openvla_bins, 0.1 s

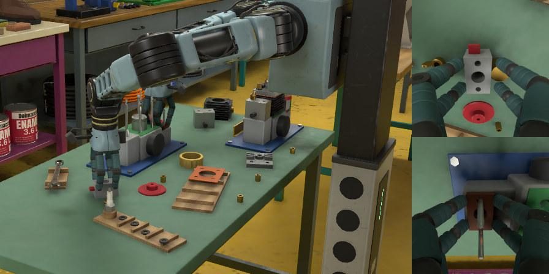R -139 -43 1910, -4 95 32, -46 27 -85, 29, tips 19 -23 130, 19 23 130, -19 23 130, -19 -23 130. L -242 102 1573, -4 95 32, -31 -32 89, 37, tips 19 27 132, 19 -27 131, -19 -26 131, -19 27 131. Base. Camera 648, 3 -95 -32

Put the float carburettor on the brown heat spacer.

128 128 128 128 128 128 76 128 126 128 128 130 128 128 130 128 128 126 128 128 128 128 128 128 128 33 128 123 126 128 135 125 128 135 125 128 120 125 128 128 128
